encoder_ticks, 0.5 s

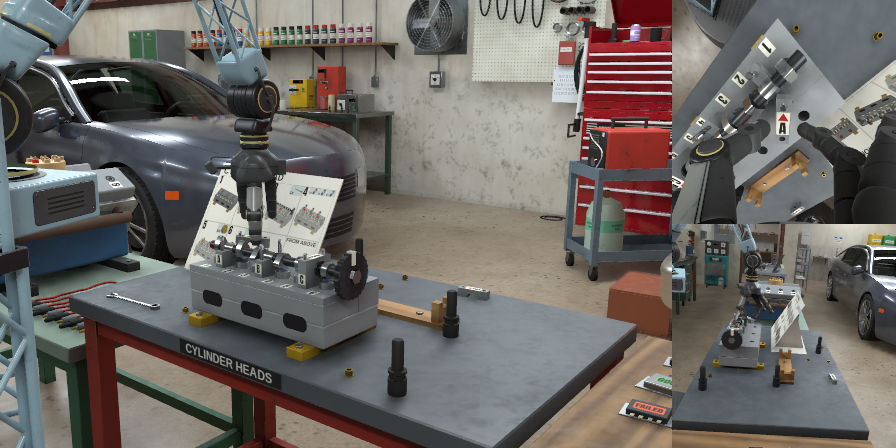R joints 43 29 14 128 -17 24 -43, 488 -256 185, 0 0 -100, 89 46 0, 36, tips 0 -31 176, 30 124 158, 0 29 178, -30 125 157. Torso joints 609. Camera -809 -1011 524, 89 39 -21, 40 -92 0
2537,2378,2207,3507,1860,2326,1561,36,0,-31,176,30,124,158,0,29,178,-30,125,157,609

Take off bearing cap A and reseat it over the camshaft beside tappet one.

2526,2394,2195,3509,1851,2305,1570,36,0,-31,176,30,125,157,0,28,178,-30,125,157,609
